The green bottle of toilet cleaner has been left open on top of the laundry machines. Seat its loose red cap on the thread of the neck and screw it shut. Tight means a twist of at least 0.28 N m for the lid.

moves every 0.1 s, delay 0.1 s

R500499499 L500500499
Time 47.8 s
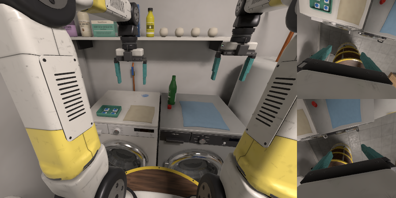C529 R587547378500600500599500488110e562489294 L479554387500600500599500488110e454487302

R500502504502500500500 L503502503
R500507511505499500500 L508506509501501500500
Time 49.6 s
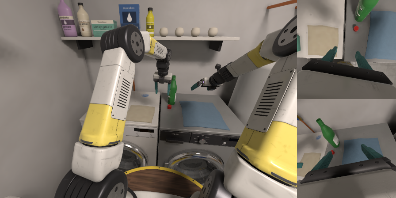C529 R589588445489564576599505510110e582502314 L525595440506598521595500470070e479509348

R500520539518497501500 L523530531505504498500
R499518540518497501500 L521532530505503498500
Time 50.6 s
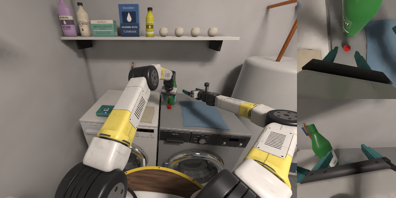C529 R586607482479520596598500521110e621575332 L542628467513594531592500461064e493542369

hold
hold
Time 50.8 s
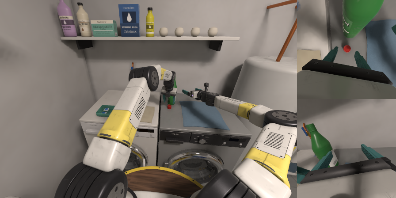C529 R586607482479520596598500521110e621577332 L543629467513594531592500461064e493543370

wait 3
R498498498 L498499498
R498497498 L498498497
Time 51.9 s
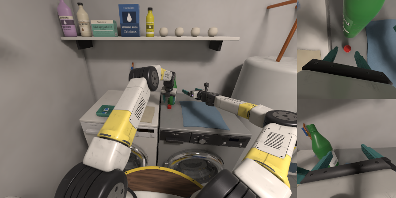C529 R586607482479520596598500521110e621576332 L543630468513594531592500461064e493544370

L504526506
L502520505
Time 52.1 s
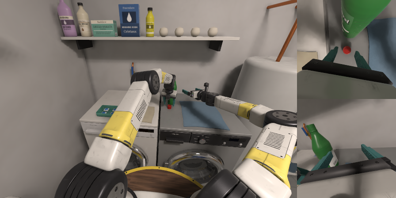C529 R586607482479520596598500521110e621576332 L544636469513594531592500461064e495549372

L501512503
L500504501
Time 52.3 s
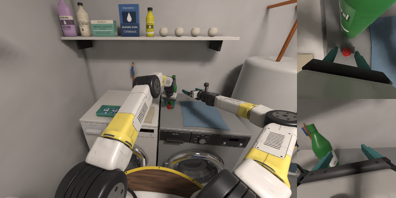C529 R586607482479520596598500521110e621576332 L545641470513594531592500461064e496554373

hold
hold
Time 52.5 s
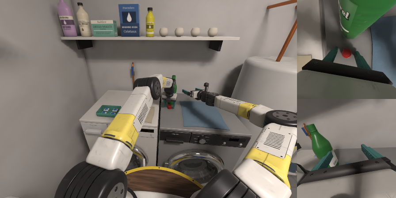C529 R586607482479520596598500521110e621576332 L545643471513594531592500461064e497555373

L499499498501500500460
L499499498501500500460
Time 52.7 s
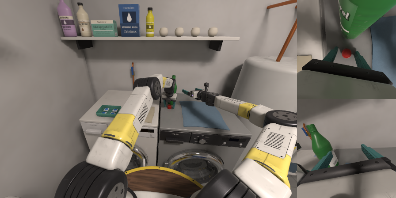C529 R586607482479520596598500521110e621576332 L545643471513594531592500461064e496555373

L499499499500500500460
hold
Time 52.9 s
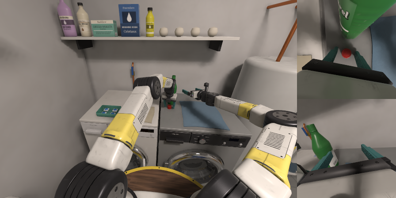C529 R586607482479520596598500521110e621576332 L545643471513594532592500461064e496555373

L498499498500500500460
L498499498500500499461
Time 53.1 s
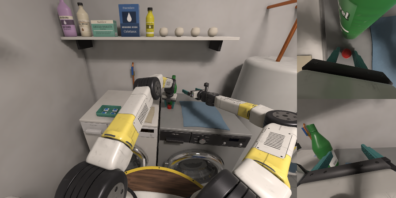C529 R586607482479520596598500521110e621576332 L545643471513594532592500461039e497555373

L499498498
L497495494500500500500
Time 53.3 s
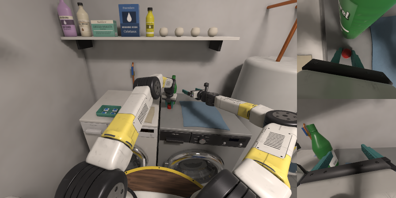C529 R586607482479520596598500521110e621576332 L545643471514594532592500461034e496555373

L495492487
L489493474
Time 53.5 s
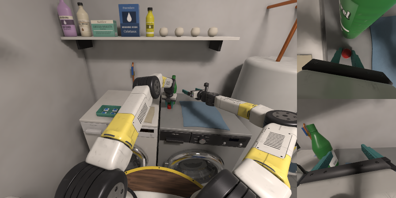C529 R586607482479520596598500521110e621576332 L545642470514594532592500461034e496553373

L484496463
L483498461
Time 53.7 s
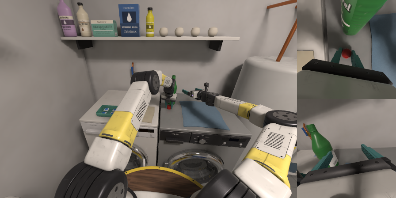C529 R586607482479520596598500521110e621576332 L543641465514594532592500461034e494545370

L485502466
L490505477
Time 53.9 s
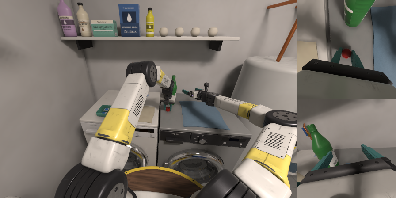C529 R586606482479520596598500521110e621576332 L539640457514594532592500461034e491535366

L494506487500500500513
hold
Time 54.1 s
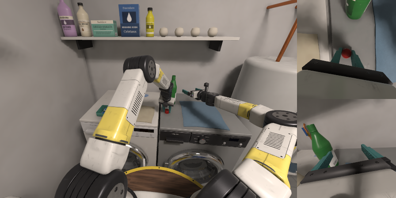C529 R586607482479520596598500521110e621576332 L537641452514594532592500461034e490531364

L499500498
hold
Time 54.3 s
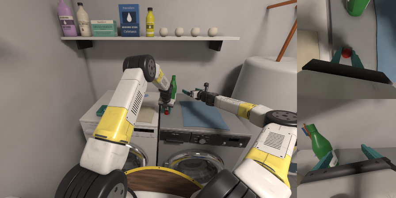C529 R586607482479520596598500521110e621576332 L536643450514594532592500461040e489530364

L499499499499500500500
L499500499496500502500
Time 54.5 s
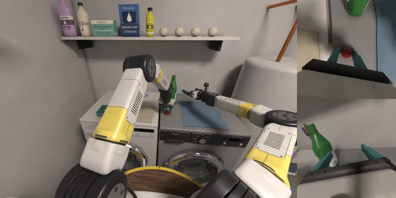C529 R586607482479520596598500521110e621576332 L536643450514594532592500461047e490530364

L499501498493500503500
L499501498490500504500
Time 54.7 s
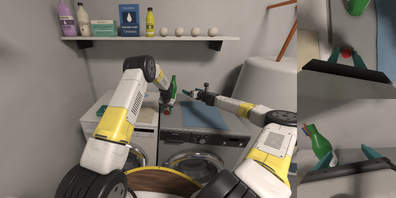C529 R586607482479520596598500521110e621576332 L536643450512595530592500461047e490532365

L498501499487500505500
L498501499486500506500
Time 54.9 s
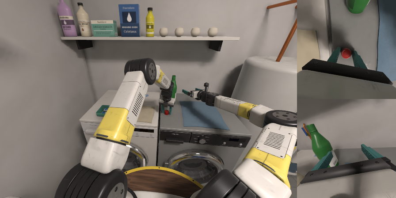C529 R586607482479520596598500521110e621576332 L536643450509597523592500461047e491535367

L498500498487500506500
L499500497490500504500
